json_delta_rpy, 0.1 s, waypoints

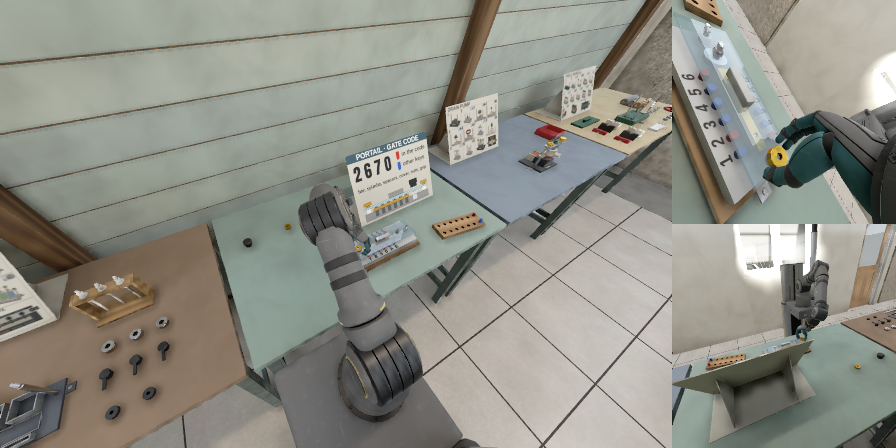R 417 -206 73, 0 0 -100, -93 -37 0, 34, tips 12 16 104, 21 62 105, 6 63 105. Base. Camera 9 119 762, 59 -33 -74, -49 -87 0

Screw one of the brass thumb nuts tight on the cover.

{"arm": {"position": {"x": 0.0, "y": 0.4, "z": 0.2}, "rotation": {"roll": 0.0, "pitch": 0.0, "yaw": 17.9}, "grip": 0.45, "thumb": {"thumb_x": 0.3, "thumb_y": -1.2, "thumb_z": 0.0}, "index": {"index_x": 0.0, "index_y": 0.8, "index_z": 0.0}, "middle": {"middle_x": 0.0, "middle_y": 0.8, "middle_z": 0.0}}, "base": {"forward": 0.1, "left": 0.1, "turn_left": 0.0}}
